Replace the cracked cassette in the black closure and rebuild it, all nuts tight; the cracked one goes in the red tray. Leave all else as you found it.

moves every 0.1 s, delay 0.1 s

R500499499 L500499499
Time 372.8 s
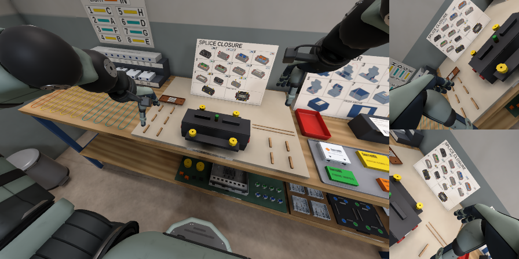C550 R563554330500600500521500598081t513490603i518589604m503590605r489590602e585515246 L463573328500600499479499402081t513510603i518411604m503411605r489410602e401529274 E513549

R500497499 L500497499
R500491498e500492501 L500491499e501491501
R500483498e501483501 L500483498e500483501
R501476499e500477501 L501475498e501477501
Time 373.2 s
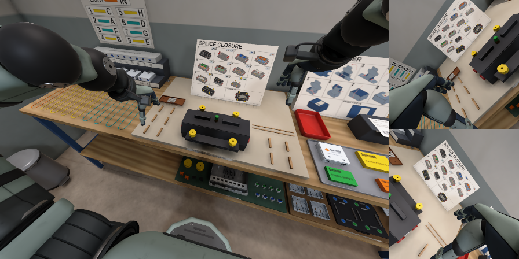C550 R563553330500600500521500598081t513490603i518589604m503590605r489590602e585516246 L463573328500600499479499402081t513510603i518411604m503411605r489410602e401530274 E513549

R501472499e497476501 L501472498e502475500
R500473499e497477501 L500473499e502476500
R500476499e499478501 L500476499e501478500
R500479499e500479501 L500479499e500479501
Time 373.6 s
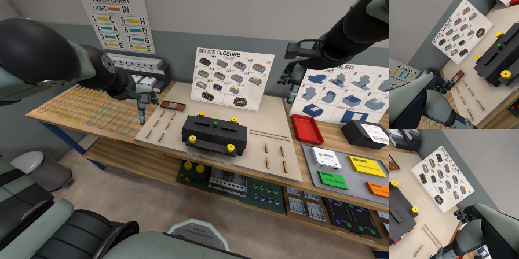C550 R563552330500600500521500598081t513490603i518589604m503590605r489590602e584514246 L463571328500600499479499402081t513510603i518411604m503411605r489410602e401528274 E513549

R500479499e501479501 L501479499e500478501
R500481498e502479501 L500481499e500479501
R501486498e503482501 L500485499e499482502
hold
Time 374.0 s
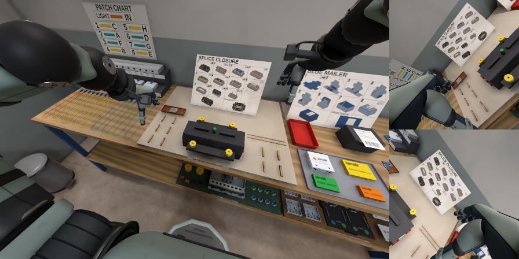C550 R562553330500600500521500598081t513490603i518589604m503590605r489590602e584515246 L463572328500600499479499402081t513510603i518411604m503411605r489410602e401530274 E513549

hold
R500500499
hold
hold
